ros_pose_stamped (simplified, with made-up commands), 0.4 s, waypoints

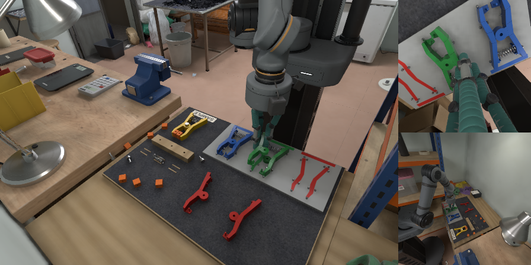R 426 86 65, 0 0 -100, 22 -97 0, 16. Base. Camera 902 260 529, -59 -48 -65, -59 81 -7
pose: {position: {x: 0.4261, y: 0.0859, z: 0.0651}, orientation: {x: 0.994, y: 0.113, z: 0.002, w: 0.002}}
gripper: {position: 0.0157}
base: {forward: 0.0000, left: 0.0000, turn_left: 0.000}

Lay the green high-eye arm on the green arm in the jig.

pose: {position: {x: 0.4144, y: 0.0936, z: 0.0551}, orientation: {x: 0.994, y: 0.113, z: -0.001, w: -0.001}}
gripper: {position: 0.0077}
base: {forward: 0.0000, left: -0.0001, turn_left: 0.000}
